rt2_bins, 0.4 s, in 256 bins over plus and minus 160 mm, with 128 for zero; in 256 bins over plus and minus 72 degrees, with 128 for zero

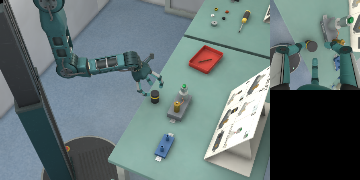R 427 -58 94, 42 -24 -88, -5 -97 24, 62, tips 0 -39 153, 34 20 153, -34 20 152. Base. Camera 85 -1066 1272, 16 65 -75, 95 -30 -5

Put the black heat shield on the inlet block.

0 133 125 98 135 140 128 148 128 128 128 128 128 128 128 128 128 128 128 128
